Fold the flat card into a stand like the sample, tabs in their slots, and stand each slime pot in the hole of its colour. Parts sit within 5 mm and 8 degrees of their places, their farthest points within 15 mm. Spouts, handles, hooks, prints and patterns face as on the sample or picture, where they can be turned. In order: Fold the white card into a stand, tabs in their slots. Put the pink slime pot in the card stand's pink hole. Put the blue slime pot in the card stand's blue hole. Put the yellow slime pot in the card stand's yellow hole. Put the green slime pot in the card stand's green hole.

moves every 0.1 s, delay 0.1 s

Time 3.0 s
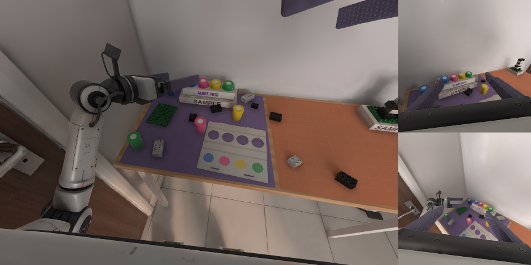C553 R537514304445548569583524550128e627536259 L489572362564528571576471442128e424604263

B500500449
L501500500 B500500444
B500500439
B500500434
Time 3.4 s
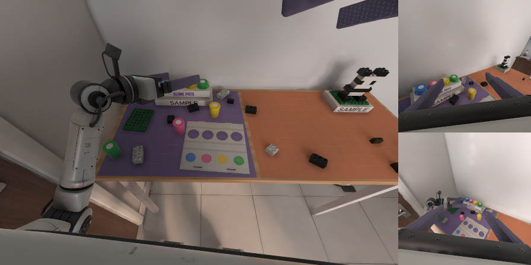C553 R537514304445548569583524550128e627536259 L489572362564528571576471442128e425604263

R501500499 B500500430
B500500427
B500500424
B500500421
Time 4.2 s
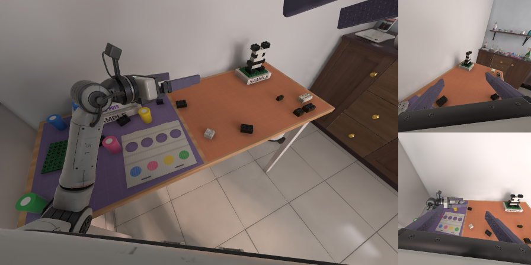C553 R537514304445548569583524550128e627536258 L489572362564528571576471442128e425603263

B500500416
B500500417
B500500418
B500500420
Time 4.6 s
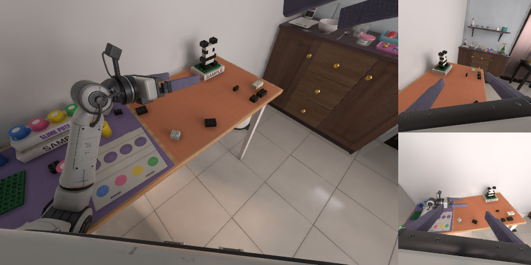C553 R537514304445548569583524550128e627536258 L489572362564528571576471442128e425603263

B500500423
B500500426
B500500429
B500500432
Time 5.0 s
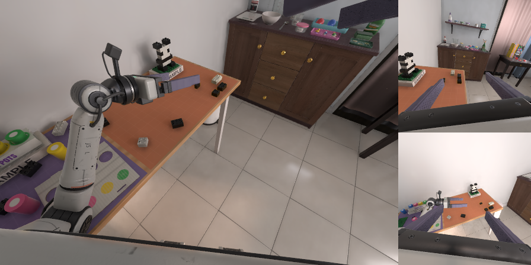C553 R537514304445548569583524550128e627536258 L489572362564528571576471442128e425604263

B500500436
B500500441
R499500500 B500500447
B500500452
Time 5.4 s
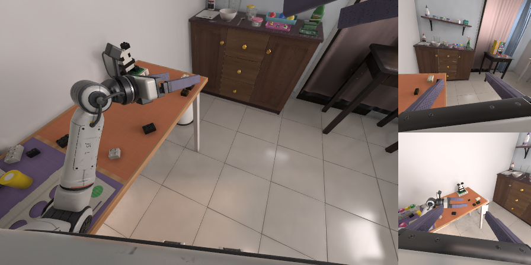C553 R537514304445548569583524550128e627536259 L489572362564528571576472442128e425604263

B500500458
L499500500 B500500464
B500500470
R499500501 B500500476
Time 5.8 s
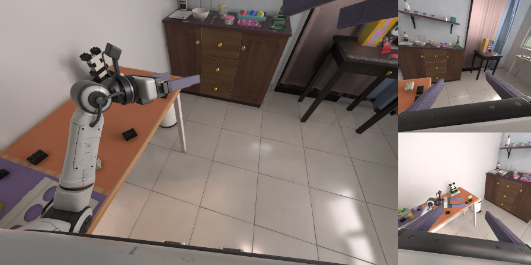C553 R537514304445548568583524550128e627536259 L489572362564528571576472442128e424603263

B500500483
L499500500 B500500490
B501500496
B508500500
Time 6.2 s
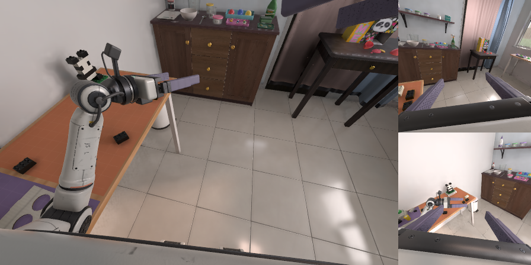C552 R537514304445548569583524550128e627536259 L488572362564528571576472442128e424603263

B520500501
B534500500
B545500500
L500501501 B554500500
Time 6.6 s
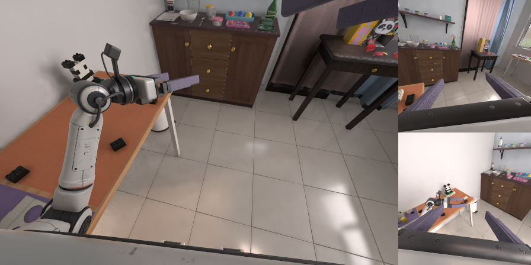C552 R537514304445548569583524550128e627536259 L488572362564528571576472442128e424604263

B559500500
B562500500
B561500500
B557500500
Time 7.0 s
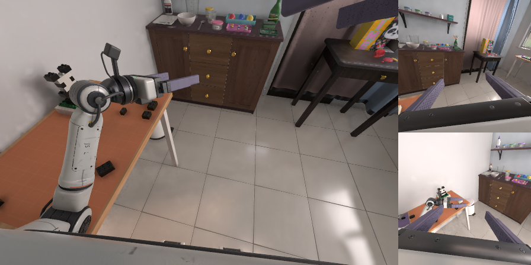C553 R537514304445548568583524550128e627536259 L488572362564528571576471442128e424603262

B550500500
B541500500
B529500500
B516500500
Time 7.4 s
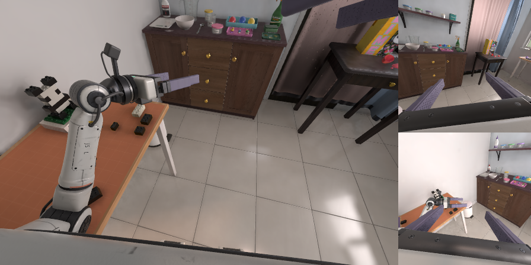C553 R537514304445548568583524550128e627536258 L488572362564528571576471442128e424603262

B505500501
B499500506
B498500513
B500500520
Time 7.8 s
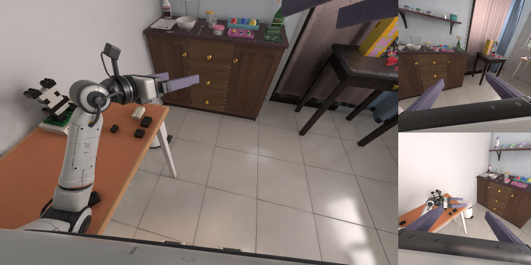C552 R537514304445548568583524550128e627536259 L488572362564528571576472442128e424604263

B501500526
R499500501 B501500533
R499500500 L499500500 B500500539
B500500545
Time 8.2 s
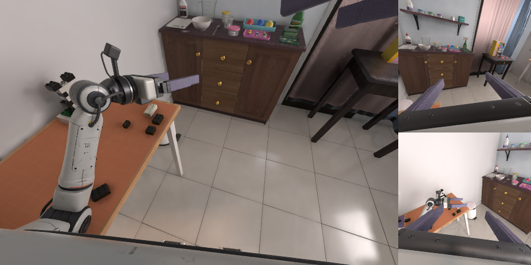C553 R537514304445548568583524550128e626536259 L488572362564528571576471442128e424603263

L499500500 B500500551
B500500557
R499500500 B500500561
B500500566
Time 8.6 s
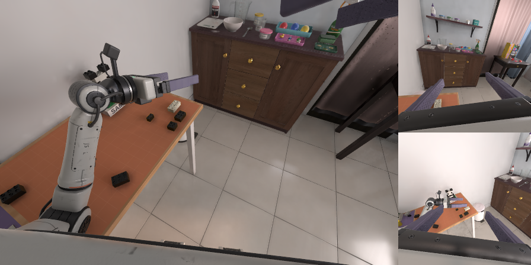C553 R537514304445548568583524550128e626536259 L488572362564528571576471442128e424603262

B500500570
L499500500 B500500574
B500500576
B500500579
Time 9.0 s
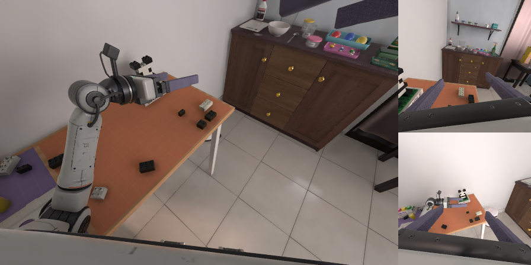C553 R537514304445548568583524550128e626536259 L488572362564528571576471442128e424603262

B500500581
B500500583
B500500583
B500500583
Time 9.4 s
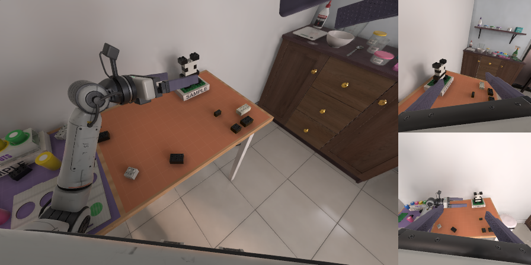C553 R537514304445548568583524550128e626536259 L488572362564528571576471442128e424603262

R500500500 B500500583
B500500583
B500500581
B500500579
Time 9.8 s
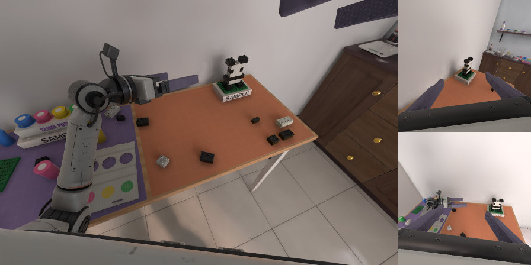C553 R537514304445548568583524550128e626536259 L488572362564528571576471442128e424603262

B500500576
B500500573
B500500569
B500500565
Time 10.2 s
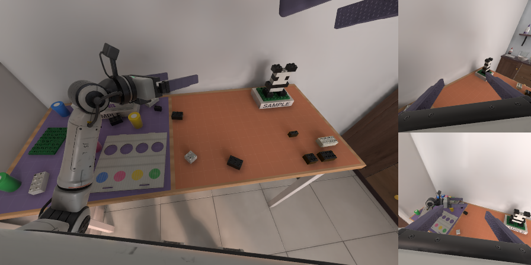C553 R537514304445548568583524550128e626536259 L488572362565528571576471442128e424603262

B500500560
L501500500 B500500555
B500500549
B500500544
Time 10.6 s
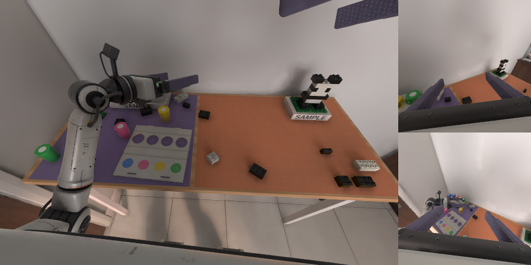C553 R537514304445548568583524550128e626536259 L488572362564528571576471442128e424603262

B500500538
R501500500 B500500531
L501500500 B500500525
B500500518
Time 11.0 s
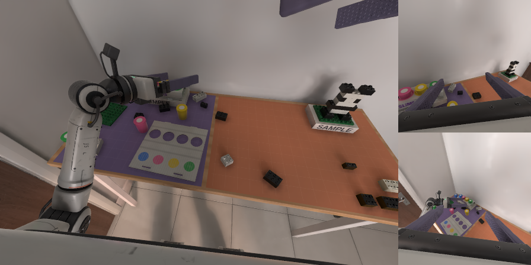C553 R537514304445548568583524550128e626536259 L488572362564528571576471442128e424603262

R501500499 L501500500 B500500511
L501500500
hold
hold
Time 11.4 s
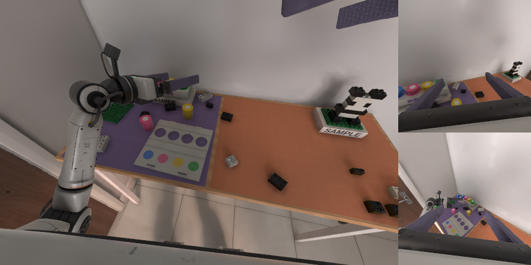C553 R537514304445548569583524550128e627536259 L488572362564528571576471442128e424603263

hold
R496506504500498499460 L498507498497500502460
R491513510500497497460 L495515496494499505460
R484522517500495496460 L492522494491498507460
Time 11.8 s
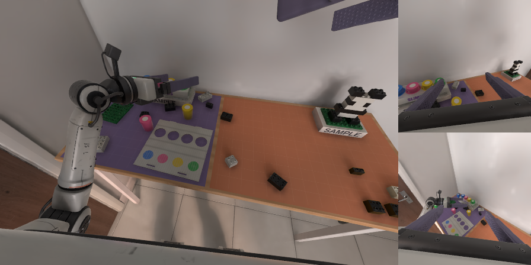C552 R535517306444549567582522552118e626537260 L487575361563533570578472444128e423603263

R479529521500493495460 L491527492489498509500
R477534524499492493460 L491528491488499509460
R476535526499491493460 L490527492488498509460
R475537524500491493460 L490525492488498510460
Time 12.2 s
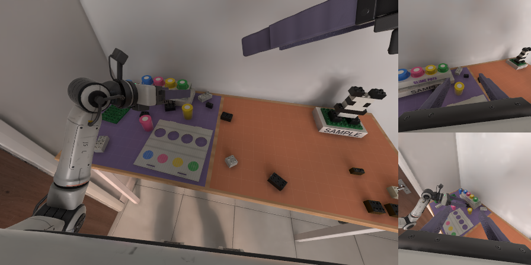C553 R525531317442555559577515562067e620544267 L483587358555552565583473451088e420601264

R476538522500492494460 L491523492488498510460
R476540518500492494460 L492521492488498509460
R475542514500493494472 L492519492488499509460
R475543508500494495500 L492516492488499509481
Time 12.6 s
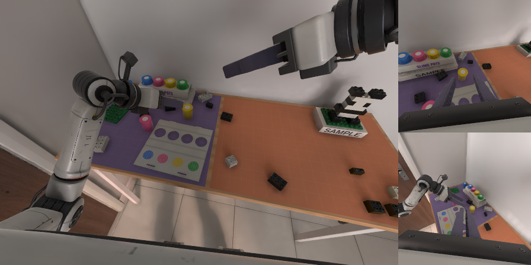C553 R515549325440561552570509571000e613552273 L479596354545570555588478458036e419598270

R476544504500494496500 L493514492488498509500
R477545499500495496500 L493513493488498510500e494484519
R478545495500496496500 L493512493488498510500e489480521
R478544491500496497500 L492511493488498509500e491480520
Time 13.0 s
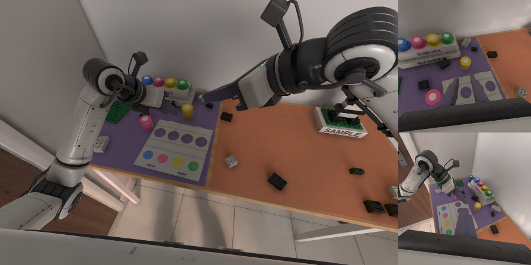C553 R504569325441565547565504576000e607561274 L476602351532585542592484464035e417592278

R479545489499497498500 L493510493488499509500e494480519
R479545489499497498500 L493510493488499509500e496480518
R478545489500497498500 L492510492488498509500e498481517
R479545489500497497500 L492510492488498509500e499481516
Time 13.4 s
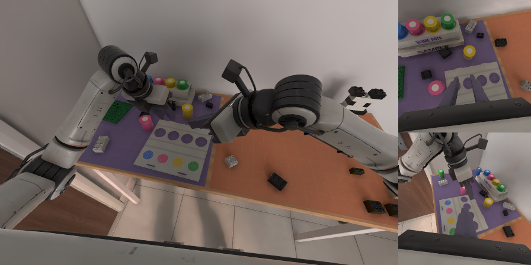C553 R495588320441567544561503579000e602571273 L473606348518595527594491469035e416583285

R480544489500497497500 L493511492489498509500e501482515
R483542491500497498500 L494515494490498508500e501485512
R488539493500497498500 L495520495491499507500e501488509
R494531496500497498500 L497520497493500505500e499491506
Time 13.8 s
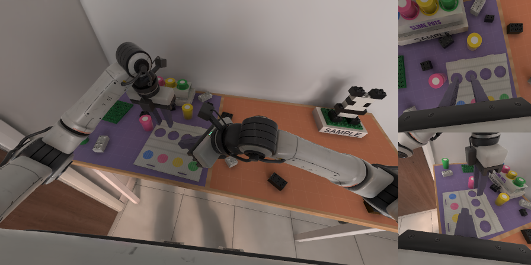C553 R487607316441570541558500582000e597580270 L470613345505599512596498472035e416576291

R498522498 L499516498496500503500e497493503
R500511500499499499500 L500509500e497496501
R501503500
R501500500500500500500 L500500500
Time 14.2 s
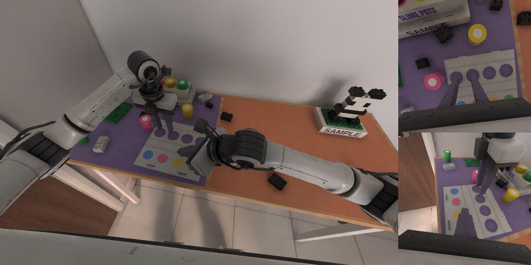C553 R487613316442571539556500583000e597581269 L470618345502600508596500472035e415575292

hold
hold
R498504501500499500500 L501507500497500501500e501496503
R496509501 L501514500494499502500e503491507
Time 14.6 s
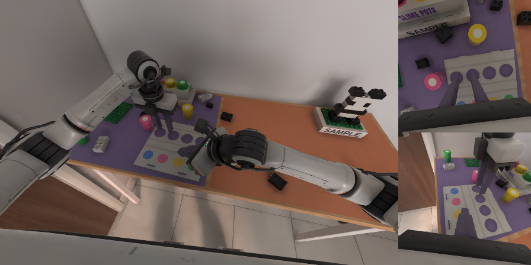C552 R487614316441571539556500583000e597581269 L470619345502600507596500472035e415574292

R494514502500498500500 L501516501494499501500e502491506
R493516503500497500500 L500515500496500501500e500493504
R494514502500497500500 L499513500e499497501
R496510501500498500500 L500510500
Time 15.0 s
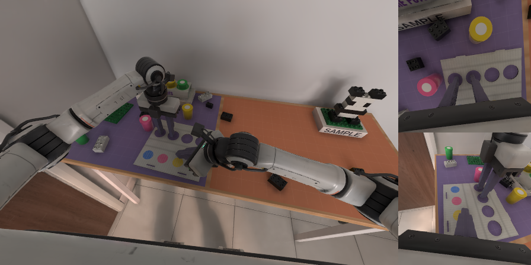C553 R484620317440571537552500585000e595583268 L470625345500600500596500473035e416571294

R498505500 L500506500
R499502500500499500500
hold
hold
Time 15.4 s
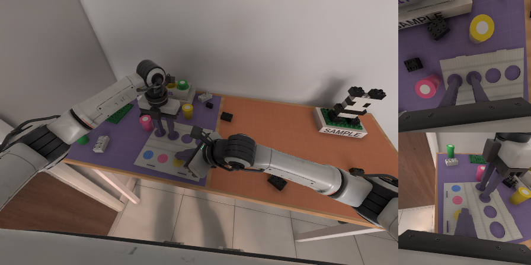C552 R483621317439571536551500586000e594583268 L470626345500600500596500473035e416571294

R501500499 L500502500500500500473
R501500498 L500501500
R501500496 L500500500
R501501495 L500500499
